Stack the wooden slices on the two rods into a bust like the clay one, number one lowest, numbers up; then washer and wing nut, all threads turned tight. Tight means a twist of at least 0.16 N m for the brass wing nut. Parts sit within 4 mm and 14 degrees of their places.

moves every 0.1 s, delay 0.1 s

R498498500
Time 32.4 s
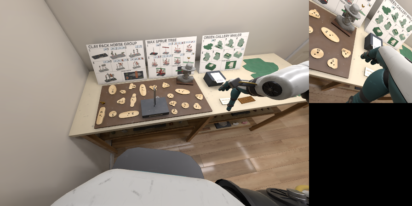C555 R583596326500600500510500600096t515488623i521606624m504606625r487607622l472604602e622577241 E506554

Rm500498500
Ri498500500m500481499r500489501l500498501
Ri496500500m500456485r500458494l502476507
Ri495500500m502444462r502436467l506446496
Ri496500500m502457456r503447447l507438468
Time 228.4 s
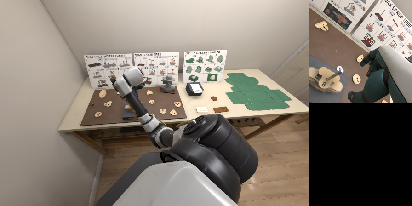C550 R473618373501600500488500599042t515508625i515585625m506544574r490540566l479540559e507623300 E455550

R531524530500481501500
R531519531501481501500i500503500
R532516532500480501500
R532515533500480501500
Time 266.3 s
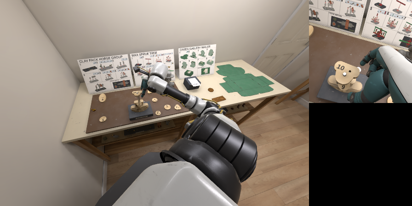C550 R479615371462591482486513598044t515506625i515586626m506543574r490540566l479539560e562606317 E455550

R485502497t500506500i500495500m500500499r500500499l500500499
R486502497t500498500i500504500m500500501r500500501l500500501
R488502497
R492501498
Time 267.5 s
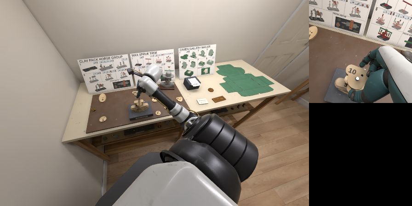C550 R472617370462591482486513598036t515512625i515581626m506544574r490540566l478539560e547617313 E455550

Rt500503500i500495500
Rt500503500i500495500
Rt500499500i500495500
Rt500503499i500496499l501500499
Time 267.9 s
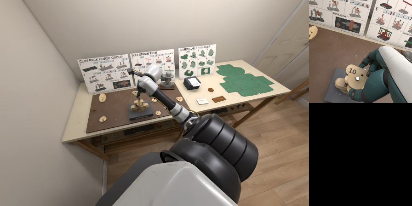C550 R472617370462591482486513598032t515513625i515576626m506544574r490540566l478539560e547617313 E455550

Rt501507499i501493499m500500498r500500498l501500498
Rt501513499i501489498m500500497r500500497l501500497
hold
Rt501513499i501488498m500500497r500500497l501500497
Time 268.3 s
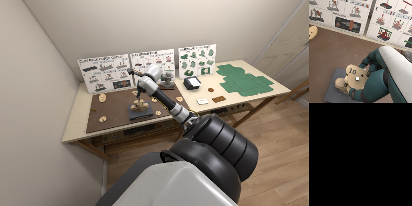C550 R472617370462591482486513598030t515514624i515575625m506544572r490540564l479539558e547617313 E455550

Rm500500497r500500497
Rt500512498m500500497l500500498
Rm500500497r500500497l500500498
hold
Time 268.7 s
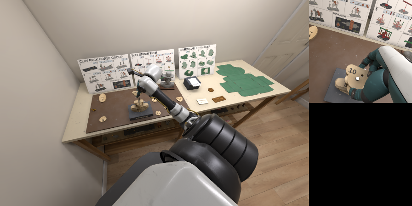C550 R472617370462591482486513598030t515515624i515575625m506544568r491540561l479539555e547617313 E455550

R499498498504500501500m500500497r500500497l500501498
R499496497511500502500
R500495497513500502500m500500497r499501498l500501498
R500496497
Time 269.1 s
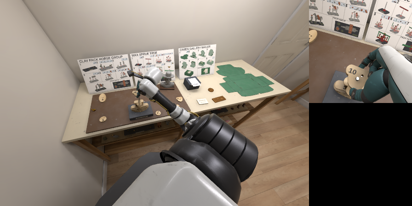C550 R472617370460591492486502599030t515515624i515575625m506544565r490540558l479540553e548619309 E455550

hold
Rt501512499m500501499r500501499l500501499
hold
hold
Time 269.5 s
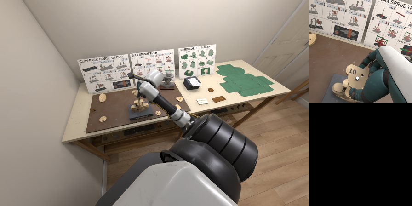C550 R473616370460591494486500599030t515515624i515575625m506544563r490541557l478541552e548619308 E455550

R498502499501495499500m500501499r500502499
R498506499501490499500
R499507499500491500500
R500505499499496502500
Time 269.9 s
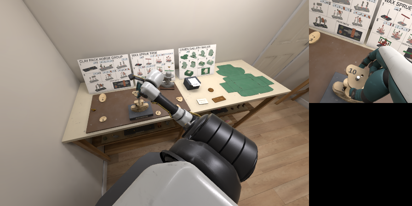C550 R472619370461592491477500597031t515515624i515575625m506545562r490543556l478541551e553617309 E455550

R499505499499499503500
R499505499500500503500
R499503499500500502500
R499500499
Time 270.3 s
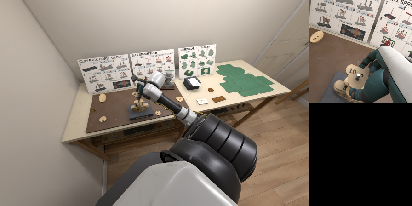C550 R472621370458590490476500597031t515515624i515575625m506545562r490543556l478541551e557616309 E455550

hold
hold
R499511499500500501500
R499523499499500502500
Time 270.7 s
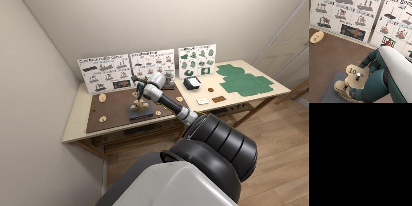C550 R472622370457590490476500597031t515515624i515575625m506545562r490543556l478541551e558616308 E455550

R499533499
R499534499
R499528499
R499519499t501509499i501491499
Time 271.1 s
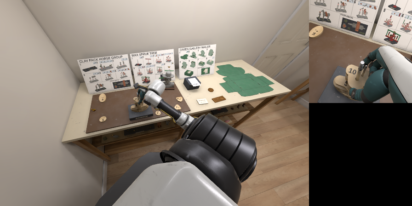C550 R472635370456589489476500597031t515515624i515575625m506545562r490543556l478541551e557621301 E455550

R499509499t500503500i500497500
Rt500499500i500501500
Rt500497500i500503500
Rt500495500i500505500
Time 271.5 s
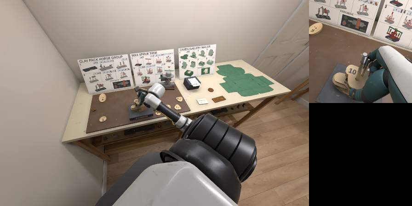C550 R472638370456589489476500597033t515513625i515577626m506545562r490543556l478541551e556622299 E455550

hold
Rt500498500i500504500m500499503r500499502l500499501
Rt500501500m500498507r500499504l500499503
Rm500498508r500497505l501497504
